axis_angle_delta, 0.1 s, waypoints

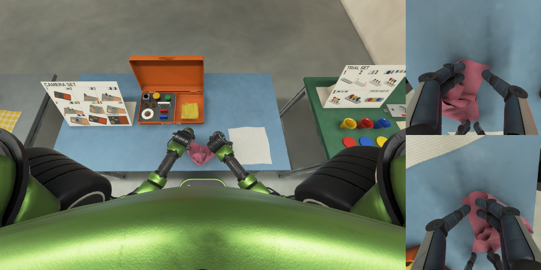R 366 -80 32, -7 2 -100, -97 21 7, 8, tips 0 -13 145, 12 12 146, -12 12 146. L 392 87 27, -5 1 -100, 97 -22 -5, 30, tips 0 24 146, 12 -23 146, -12 -23 147. Base. Head 0 69. Camera 88 0 953, 36 0 -93, 0 -100 0

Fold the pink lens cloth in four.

right position: -0.3 0.0 -0.7; rotation: 0.03 0.42 0.91 7.0; gripper: 2.4; thumb: 0.0 -0.7 0.0; index: 0.0 0.8 0.0; middle: 0.0 0.8 0.0
left position: 0.0 0.0 0.0; rotation: 0.14 0.86 0.50 2.3; thumb: 0.0 0.0 0.0; index: 0.0 0.0 0.0; middle: 0.0 0.0 0.0
base: 0.0 -0.1 0.0
head: 0.0 -0.1
